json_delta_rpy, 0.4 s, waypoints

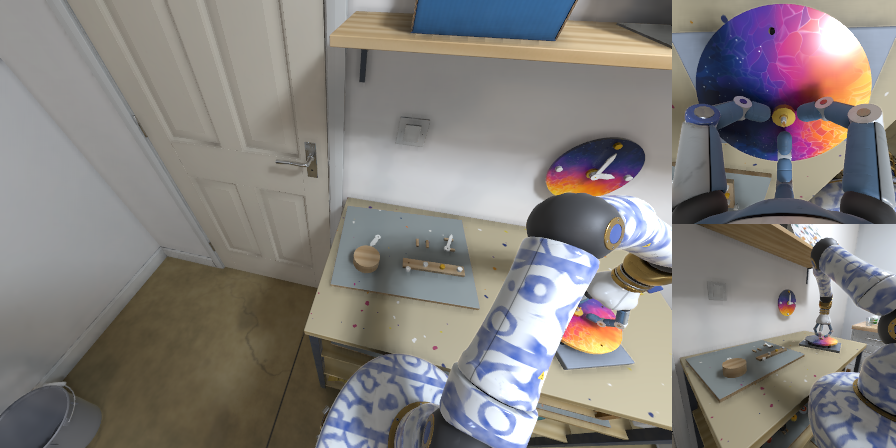R 438 -362 54, 0 0 -100, -98 22 0, 33, tips 0 -25 132, 21 12 132, -21 13 132. Base. Camera 17 171 686, 65 17 -74, 25 -97 0

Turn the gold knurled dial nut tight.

{"arm": {"position": {"x": 0.2, "y": 0.2, "z": 52.1}, "grip": 0.25, "thumb": {"thumb_x": 0.0, "thumb_y": -0.4, "thumb_z": -0.2}, "index": {"index_x": 1.1, "index_y": 0.9, "index_z": 0.0}, "middle": {"middle_x": -0.6, "middle_y": 0.1, "middle_z": -0.1}}}
